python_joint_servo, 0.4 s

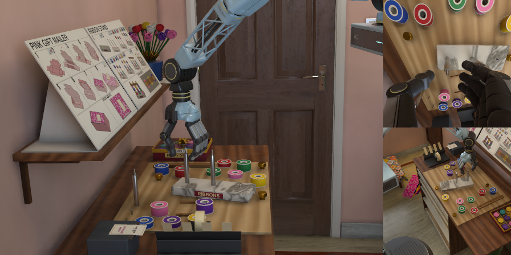R joints -32 79 -49 90 76 50 158, 769 -2 157, 0 0 -100, -89 45 0, 59, tips 0 -42 176, 30 42 178, 0 40 178, -30 40 178. Torso joints 861. Camera 800 1702 680, -3 -97 -25, -100 5 -4
arm.servo_j([-0.565, 1.373, -0.859, 1.572, 1.320, 0.876, 2.761])
arm.gripper.move(0.059)
arm.move_thumb(0.000, -0.042, 0.176)
arm.move_index(0.030, 0.042, 0.178)
arm.move_middle(0.000, 0.040, 0.178)
arm.move_ring(-0.030, 0.040, 0.178)
torso.move(0.861)

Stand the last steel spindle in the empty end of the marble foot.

arm.servo_j([-0.603, 1.277, -0.838, 1.670, 1.268, 0.845, 2.329])
arm.gripper.move(0.061)
arm.move_thumb(0.000, -0.044, 0.175)
arm.move_middle(0.000, 0.041, 0.178)
torso.move(0.860)
